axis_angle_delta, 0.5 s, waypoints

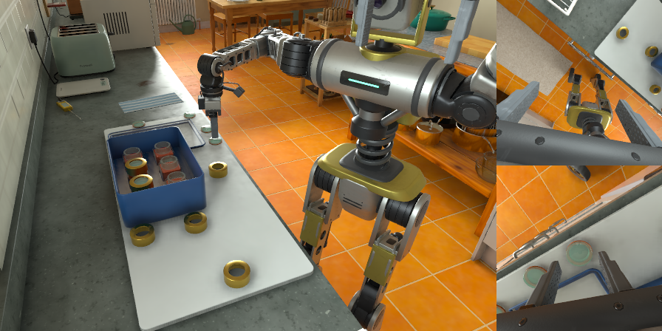R 162 -450 63, 0 0 -100, 68 73 0, 54. L 369 163 480, 0 0 -100, 0 -100 0, 110. Base. Camera 878 343 615, -62 -56 -54, -67 74 -1

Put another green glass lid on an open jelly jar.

right position: 0.0 0.0 -3.1; rotation: -0.78 0.29 0.55 0.1
left position: 0.0 0.0 0.0
